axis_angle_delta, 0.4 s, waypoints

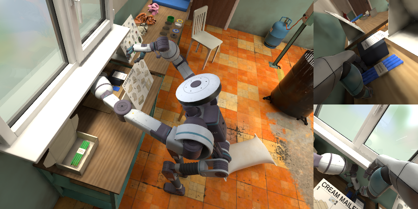R 641 -298 395, 42 7 -91, 89 16 42, 31, tips 22 32 153, 30 84 155, 6 84 155. L 894 -299 32, -1 -1 -100, -1 100 -1, 65, tips 21 -14 153, 30 -100 155, 6 -100 154. Base. Camera 270 814 1328, 7 -64 -77, -95 -27 13

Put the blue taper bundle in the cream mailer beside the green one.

right position: 0.1 0.0 0.0; gripper: 3.1; thumb: 0.0 0.0 0.0; middle: 0.0 0.0 0.0
left position: 0.0 0.0 -0.3; rotation: -1.00 -0.04 -0.05 0.4; gripper: 4.3; thumb: 0.0 -0.5 0.0; index: 0.0 0.8 0.0; middle: 0.0 0.8 0.0
base: 0.0 0.0 0.0
